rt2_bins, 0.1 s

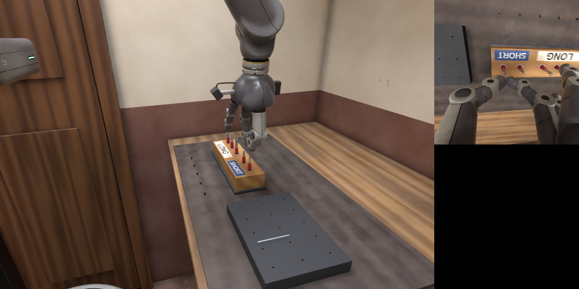R 638 -22 143, 0 12 -99, 3 99 12, 0, tips 0 -13 175, 30 99 175, 0 9 178, -30 100 175. Camera 399 -584 397, 24 89 -40, 96 -27 -3

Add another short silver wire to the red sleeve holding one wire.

0 127 129 122 128 128 128 255 128 127 128 128 128 128 128 129 128 128 128 128
